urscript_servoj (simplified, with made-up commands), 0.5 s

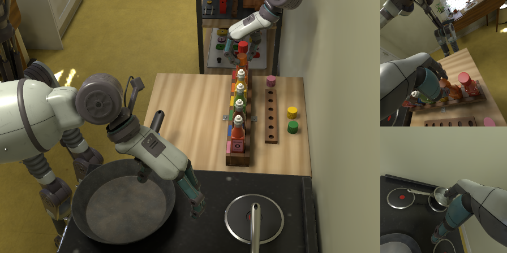R joints 100 49 -84 94 -116 71 -132, 805 -245 323, 0 0 -100, 100 0 0, 119, tips 21 -14 152, 30 130 154, 6 130 155. L joints 101 57 -102 79 126 -96 -119, 622 400 180, 1 -1 -100, 76 65 0, 22, tips 23 -37 153, 34 -80 154, 9 -77 154. Torso joints 555. Base. Camera 1191 -673 1084, -42 56 -71, 83 55 -5
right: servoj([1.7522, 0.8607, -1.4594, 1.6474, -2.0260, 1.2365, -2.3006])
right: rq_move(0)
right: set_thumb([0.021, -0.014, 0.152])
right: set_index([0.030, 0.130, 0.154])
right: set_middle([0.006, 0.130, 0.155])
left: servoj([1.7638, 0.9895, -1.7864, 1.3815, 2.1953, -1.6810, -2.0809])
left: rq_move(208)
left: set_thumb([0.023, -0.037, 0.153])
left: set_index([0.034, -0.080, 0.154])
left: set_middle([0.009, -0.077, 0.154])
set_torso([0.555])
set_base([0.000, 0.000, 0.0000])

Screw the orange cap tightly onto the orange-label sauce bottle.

right: servoj([1.7549, 0.8607, -1.4579, 1.6495, -2.0265, 1.2380, -2.2990])
left: servoj([1.7769, 0.9125, -1.8132, 1.3766, 2.0653, -1.8516, -2.3858])
left: rq_move(243)
left: set_thumb([0.022, -0.061, 0.145])
left: set_index([0.032, -0.067, 0.151])
left: set_middle([0.009, -0.069, 0.151])
